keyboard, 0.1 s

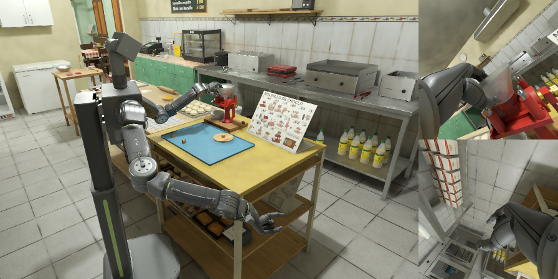R 217 642 718, 98 0 18, 0 100 1, 27, tips 12 12 105, 12 66 106, 6 37 63, -8 34 55, -18 33 50. L 57 502 1867, 49 69 53, -43 73 -54, 25, tips 13 -20 104, 20 -58 106, 5 -58 105, -9 -34 55, -18 -34 49. Base. Camera 765, -1 42 91, 100 3 0

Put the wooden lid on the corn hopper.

L> little 0 1 1
